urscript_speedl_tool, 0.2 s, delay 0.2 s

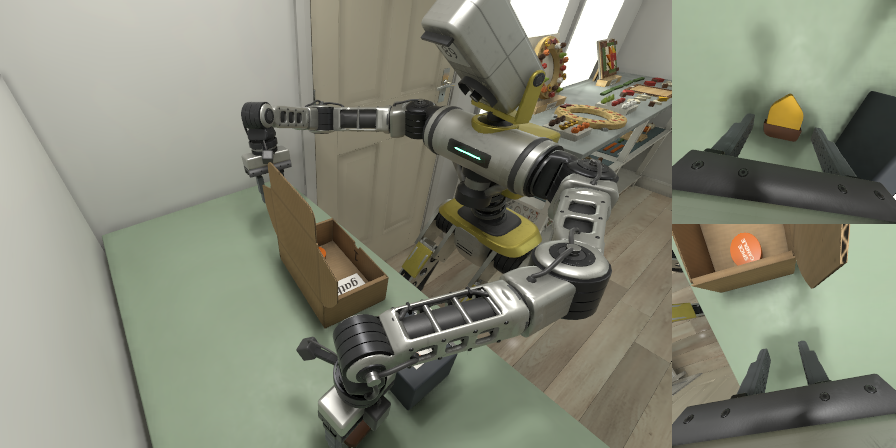R -164 464 731, 9 99 -11, -87 2 -50, 40. L 34 554 212, 0 100 0, 72 0 70, 80. Base. Camera 580, 0 61 79, 100 -1 0

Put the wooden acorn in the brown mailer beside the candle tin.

speedl(in_tool([0.000, 0.000, 0.000, 0.00, 0.00, 0.00]), a=5) # right
rq_move(162) # right
speedl(in_tool([0.000, 0.000, 0.003, 0.00, 0.00, 0.00]), a=5) # left
rq_move(80) # left
set_base([0.000, 0.000, 0.00])
